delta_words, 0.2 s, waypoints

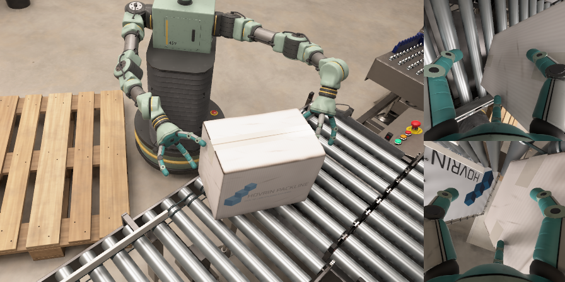R -2 935 776, 56 24 -80, 83 -9 55, 142, tips 0 -75 146, 65 37 146, -69 58 140. L 444 908 895, -17 79 -59, -28 -61 -74, 128, tips 0 69 146, 59 -34 147, -72 -32 144. Camera 1788, 6 73 68, 100 -9 0

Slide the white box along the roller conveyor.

R right 3 near 4 tipaway 0 close 4t500500500i499500500m506492504 L left 2 up 1 tipaway 0 open 2t500500500i500500500m497501500
